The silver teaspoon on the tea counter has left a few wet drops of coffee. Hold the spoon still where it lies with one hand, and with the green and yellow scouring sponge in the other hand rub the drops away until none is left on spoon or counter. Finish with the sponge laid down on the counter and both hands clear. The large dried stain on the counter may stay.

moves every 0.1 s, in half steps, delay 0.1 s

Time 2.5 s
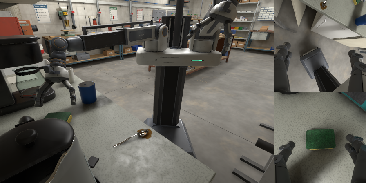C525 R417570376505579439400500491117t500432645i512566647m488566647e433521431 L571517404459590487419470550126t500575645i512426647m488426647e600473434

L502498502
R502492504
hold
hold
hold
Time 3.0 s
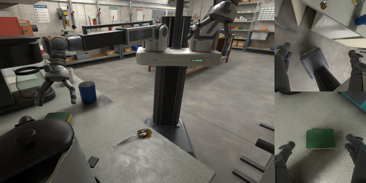C525 R417569377505579439400500491117t500432645i512566647m488566647e433521431 L572517404459590487419470550126t500575645i512426647m488426647e600473434

R502508494t500502500
R502522486t500505501i500497501m500497501
R505538480t500501500i500499500m500499500
R505544480t500503501i500497501m500497501
R502544484t500501500i500498500m500498500
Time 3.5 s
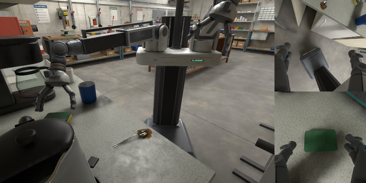C525 R418575373505579439400500491113t500435646i512565647m488565647e433524429 L572517404459590487419470550126t500575645i512426647m488426647e600473434

R502540488i500499500m500499500
R502528494t500505501i500497501m500497501
R502516498t500502499i500500499m500500499
Rt500502500i500499500m500499500
R502500502t500500499i500500499m500500499
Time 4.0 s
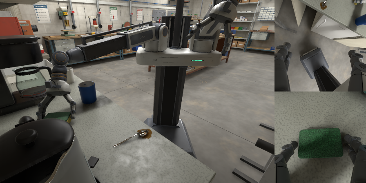C525 R418584371505579439400500491106t500439646i512562647m488562647e433532426 L572517404459590487419470550126t500575645i512426647m488426647e600473434

hold
Rt500504501i500496501m500496501
Rt500506500i500494500m500494500
Rt500510500i500489500m500489500
Rt500508499i500490499m500490499
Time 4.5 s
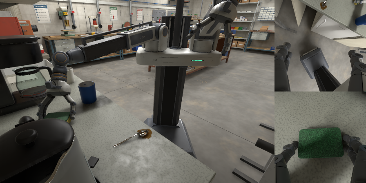C525 R418584371505579439400500491097t500443646i512557647m488557647e433533426 L572517404459590487419470550126t500575645i512426647m488426647e600473434

Rt500506500i500496500m500496500
Ri500496500m500495500
Rt500496500i500498500m500498500
Rt500501500i500494500m500494500
Rt500507500i500491500m500491500
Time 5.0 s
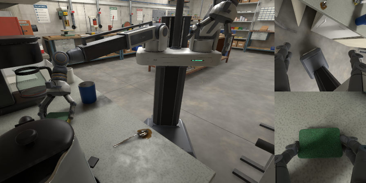C525 R418584371505579439400500491089t500446646i512551647m488551647e433533426 L572517404459590487419470550126t500575645i512426647m488426647e600473434

Rt500510500i500490500m500490500
Rt500509500i500491500m500491500
Rt500509500i500492500m500491500
Ri500493500
Rt500506500i500495500m500494500
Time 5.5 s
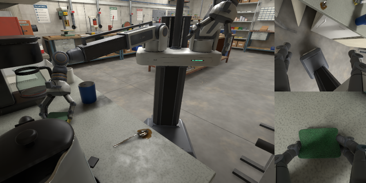C525 R418584371505579439400500491075t500451646i512543647m488544647e433533426 L572517404459590487419470550126t500575645i512426647m488426647e600473434

Rt500504500
Rt500503500
Ri500497500m500496500
R502498500t500502500
Ri500498500m500497500
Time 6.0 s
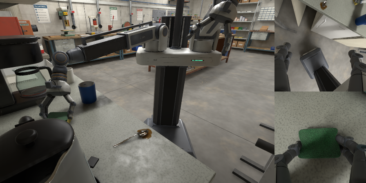C525 R418584371505579439400500491075t500451646i512542647m488544647e433533426 L572517404459590487419470550126t500575645i512426647m488426647e600473434

Rt500502500
Rt500502500
R502498502m500497500
R502496500i500498500 L502498500t500497500i500503500m500503500
R510478498 L502504494498498500500t500493503i500505502m500505502
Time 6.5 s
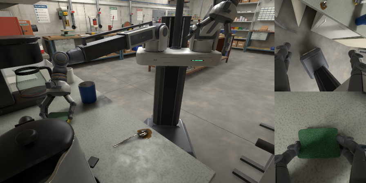C525 R418584371505579439400500491077t500450645i512543647m488544647e433533426 L572517404459590487419470550126t500575645i512426647m488426647e600473434

R522458493 L500512488494496500500t500497500i500503500m500503500
R542438485500504500500 L499520478490496500500t500496501i500503501m500503501
R563432476500508500500t500503500 L499526472488494498500t500487503i500510503m500510503
R581446471500510500500 L499528466486492498500t500498499i500503499m500503499
R593466465500510500500 L499528466486492498500t500497500i500502500m500502500
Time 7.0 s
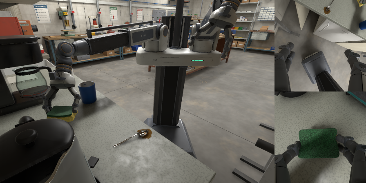C525 R428572367503579439400500495077t500449645i512543647m488544647e441524424 L571522398460589479417474549112t500564648i512434649m488434649e599477433

R599484463500512500500m500498500 L499528466486492498500t500487502i500510502m500510502
R601492461500512502500 L499530468486492498500t500501499i500499499m500499499
R601498461500512500500 L497530468486492500500t500491501i500508501m500508501
R603498461500512500500 L497528468486492500500t500510496i500494497m500494497
R601498463498514500500 L497528468486492498500t500508497
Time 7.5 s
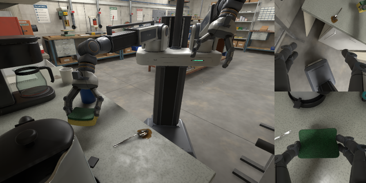C525 R453570357497579439400500506078t500449645i512543647m488544647e466520417 L570530389464587466413481545101t500558648i512440649m488440649e597484432

R601496463498514500500 L497528468486492498500
R601498463500512500500 L499528468486492498500
R601498461500512500500 L499530468488494498500t500501500
R601498461500512500500 L497530466486494498500
R601496463500512500500 L497530466486492498500
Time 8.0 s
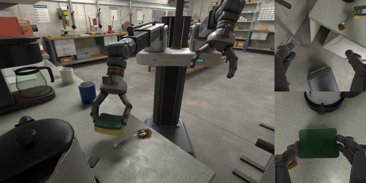C525 R479570346489579439402500517078t500449645i512543647m488545647e491521408 L570538379468583455410488542116t500567645i512434646m488434646e595492431

R601496463500512500500 L497530468486492498500
R601498463500512500500 L497528468486492500500
R599502461500512500500 L497528468486492500500
R597510463500512500500 L497528468486492498500
R587528469 L497528468486492498500
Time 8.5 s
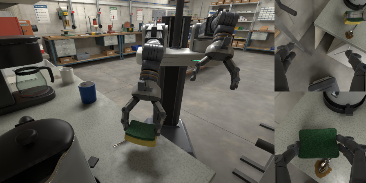C525 R505570336483579441404500528078t500449645i512543647m488545647e516521398 L569546370473577443407494536117t500568645i512434646m488434646e592501429

R573544474 L497530468488492498500
R551552482 L497526472488494498500
R534548489 L497522476490494498500
R518536497 L499514484492496500500
R510520500 L500508490494498500500
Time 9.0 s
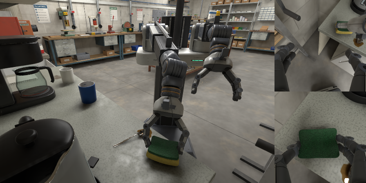C525 R520582330481579442405500530078t500449645i512543647m488545647e531530391 L568553361478572434405500531117t500568645i512434646m488434646e588510426

R502508500
L500498500
R500498502500502500500
hold
hold
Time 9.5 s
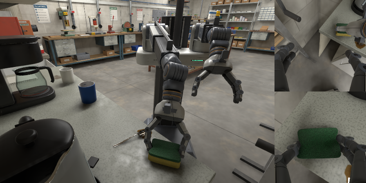C525 R520584330481579442405500531078t500449645i512543647m488545647e532533391 L568554360478571433405500531117t500568645i512434646m488434646e588512425

hold
hold
L502496504
L502494504
hold
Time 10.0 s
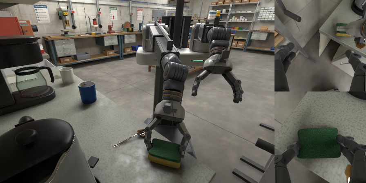C525 R520584330481579442405500531078t500449645i512543647m488545647e532533391 L568554360478571433405500531117t500568645i512434646m488434646e588512426

hold
hold
Rt500502501i500499500m500499500 L500498502
Rt500496501i500507501m500506501
Rt500491500i500515500m500514500
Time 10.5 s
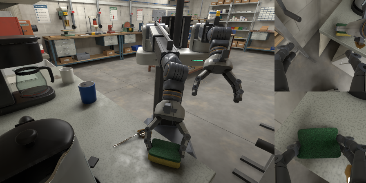C525 R520584330481579442405500531080t500448645i512544647m488546647e532533391 L568554360478571433405500531117t500568645i512434646m488434646e588512426

Rt500490500i500516500m500515500
Rt500491500i500513499m500512499
Rt500496500i500506499m500506499
hold
hold
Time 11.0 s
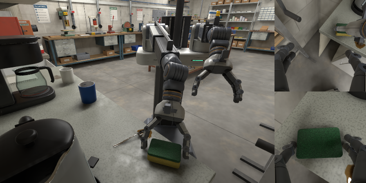C525 R520584330481579442405500531109t500436646i512562647m488562647e532533391 L568554360478571433405500531117t500568645i512434646m488434646e588512426

hold
hold
R500488502
R502474504
R502458506
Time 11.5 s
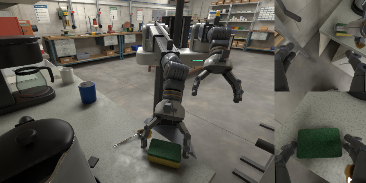C525 R520583330481579442405500531109t500437646i512562647m488562647e532532391 L568554360478571433405500531117t500568645i512434646m488434646e588512426

R502446508
R498444508500502494500t500503500i500498500m500498500 L492498498
R490450506501506484500t500507501i500495501m500496501 L474502489
R476456505499510474500t500505500i500495500m500495500 L453508479
R468458505499514468500t500501500i500499500m500499500 L431512468
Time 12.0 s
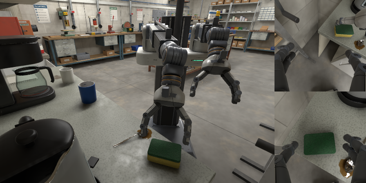C525 R519571331485580442406507533102t500441646i512559647m488560647e530522392 L565554359478571433405500531117t500568645i512434646m488434646e586512424

R460458507499516464500t500502500i500497500m500497500 L419514461
R456462509501516464500t500501500i500496500m500496500 L415516459
R450468508501514464500t500502500 L417520459
R448474508499514464500t500503500i500496500m500496500 L419522459
R446482510499514464500i500495500m500496500 L419524461
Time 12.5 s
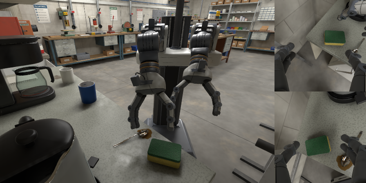C525 R508562333503582443418535545094t500443646i512554647m488555647e512513393 L544559348479571433405500530117t500568645i512434646m488434646e569516413

R444490510501516464500t500503500m500496500 L419528461
R444496510501516464500t500509500i500495500m500495500 L427530464
R444502510499514464500i500495500m500495500 L435528468
R446508510499514464500t500509500i500495500m500495500 L449524478
R446514510499516464500t500505499i500495500m500495500 L468516487
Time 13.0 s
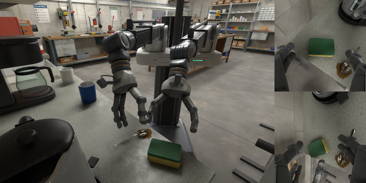C525 R494561335522578441440558555079t500452646i512547647m488549647e491514395 L525567338478571433405500531117t500568645i512434646m488434646e551522402

R452518510501514466500t500506499i500495500m500495500 L484508494
R458518509501512470500t500499500i500495500m500495500
R468516507501510476500t500504500i500495500m500495500
R478510505499508484500t500504500i500495500m500495500
R490504504498504492500i500496500m500495500
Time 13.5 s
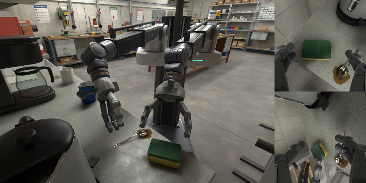C525 R483566337535570438464571560066t500458646i512540647m488542647e473522397 L522569336478571433405500531117t500568645i512434646m488434646e547525400

Rm500498500
R502498502t500505499i500495499m500495499
Rt500502500i500499500m500499500
Rt500500501m500499500
hold
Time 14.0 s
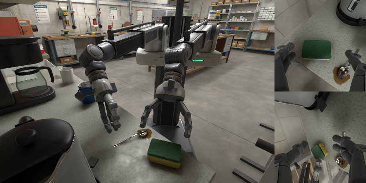C525 R482567337536569438466572560056t500463645i512536646m488537646e471523398 L522569336478571433405500531117t500568645i512434646m488434646e547525400

Rt500499500
hold
hold
Rt500502500i500499500m500499500 L502506496t500497501i500502501m500502501
Rt500506500i500496500m500496500 L502516490t500493501i500505501m500505501
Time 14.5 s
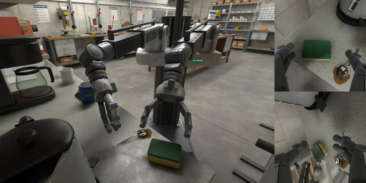C525 R482567337536569438466572560058t500462645i512537647m488537646e471523398 L522569336478571433405500531116t500567646i512434646m488434646e547525400

Rt500505500i500495500m500495500 L504526484t500497500i500502500m500502500
Rt500505500i500495500m500495500 L505532482t500496501i500503501m500503501
Rt500504500i500495500m500495500 L505536482t500503499i500498499m500498499
Rt500502500i500499500m500499500 L502534484t500502500i500499500m500499500
Rt500505499i500496499m500496499 L502532490t500499500i500502500m500502500
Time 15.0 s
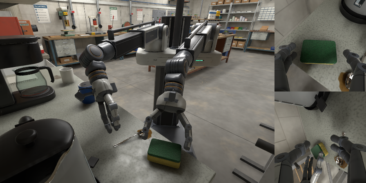C525 R482567337536569438466572560045t500469646i512531647m488531647e471523398 L522578331478571433405500531110t500564646i512437647m488437647e547531395

Rt500505500i500495500m500495500 L500530494t500497500i500503500m500503500
Rt500505500 L500520496t500498500i500501500m500501500
R502496502t500504500i500496500m500496500 L500512498t500495501i500503501m500503501
Rt500501500i500499500m500500501 Lt500501500i500500499m500500499
Rt500504499i500497499m500497499 Lt500498500i500503500m500503500
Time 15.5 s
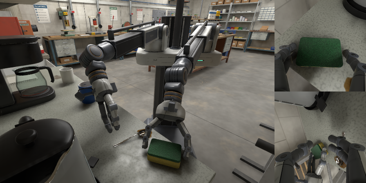C525 R482567337536569438466572560034t500475645i512525647m488526646e471523398 L522584330478571433405500531104t500560647i512439647m488439647e547537393

Rt500503500i500497500m500497500 L502496502t500500499i500501499m500501499
Rt500504500i500490500m500489500 Lt500491499i500509500m500509500
Rt500504501i500494501 Lt500490499i500511500m500511500
Rt500504500i500495500m500495500 Lt500491500i500512500m500512500
Rt500504500i500496500m500497500 Lt500493500i500505500m500505500
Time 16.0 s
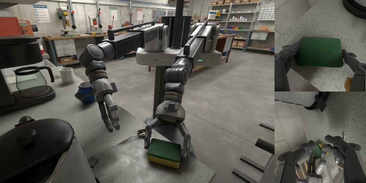C525 R482567337536569438466572560021t500480645i512518647m488517647e471523398 L522584330478571433405500531088t500553646i512448647m488448647e547537393

Rt500502499i500497499m500498499 Lt500494500i500505500m500505500
Rt500505498i500495498m500495498 Lt500493500i500505500m500505500
Rt500501500i500499500m500499500 Lt500498500
Rt500503500i500498500m500498500 Lt500502500m500505500
Rt500505499i500496499m500497499 Lt500499500i500501500m500501500
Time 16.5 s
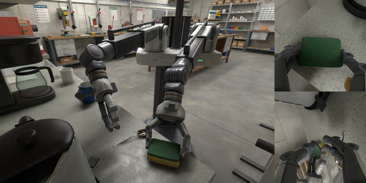C525 R482567337536569438466572560013t500484644i512514646m488514646e471523398 L522584330478571433405500531082t500551645i512453647m488451646e547537393

Rt500500501i500501501m500501501 Lt500494500i500504500m500504500
Rt500498501i500502501m500502501 Lt500489500i500507500m500507500
Lt500488500i500508500m500508500
Li500508500m500508500
Lt500491500i500507500m500508500
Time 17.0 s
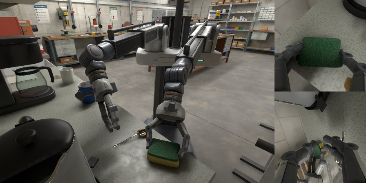C525 R482567337536569438466572560013t500484645i512514647m488515647e471523398 L522584330478571433405500531075t500547645i512456647m488454646e547537393

Lt500492500
Lt500491500i500507500m500508500
L502494504t500493500
R502498502 L498478510t500495500i500505500m500505500
R502502502 L491460518500502500500i500504500
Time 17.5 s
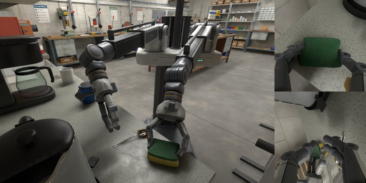C525 R482567337536569438466572560014t500484645i512515647m488515647e471523398 L522583330478571433405500531069t500544646i512459647m488457647e547537393

R502508504 L479444537500508500500t500497500i500502500m500503500
R502510504 L468440557500514500500t500498500
R500512502 L460454577500516500500i500501500
R500512502 L453476585500518500500t500498500m500503500
R502512502 L451492589500518500500m500502500
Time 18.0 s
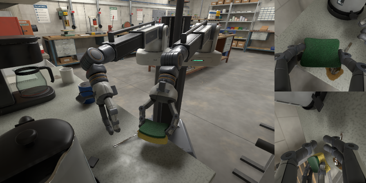C525 R482570337536569438466572560014t500484645i512515647m488515647e471526398 L515572343472571435408500539071t500546646i512459647m488456647e545527403

R502512502 L449498588500518500500
R502512502 L449502588500518500500t500495500i500503500m500504500
R502512502 L453508587500518500500t500492499i500505499m500507499
R502510502 L460518577500516502500t500491499i500506499
R502508502 L466526563500514502500
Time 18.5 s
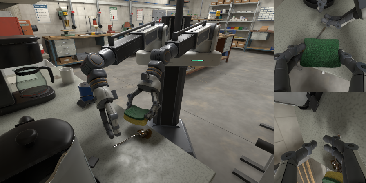C525 R482574337536569438466572560014t500484645i512515647m488515647e471529398 L501573365463571440415500553070t500545645i512459647m488457647e539528420

R500504502 L477526543t500495500i500503500m500505500
R500502502 L487518526500504500500
L496508514t500497500i500502500m500504500
Lt500497500i500502500m500503500
Lt500497500i500501500
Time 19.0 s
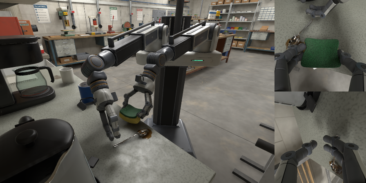C525 R482576337536569438466572560014t500484645i512515647m488515647e471531398 L496579373459571442418500558069t500545645i512460646m488457646e537532428

Lt500497500
Lt500497500m500503500
hold
L502496500t500497500
hold
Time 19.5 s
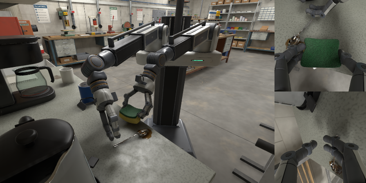C525 R482576337536569438466572560014t500484645i512515647m488515647e471531398 L496579373459571442418500558071t500546645i512459647m488456647e537532428

hold
Lm500503500
hold
hold
R504504498 L502498498502500500500
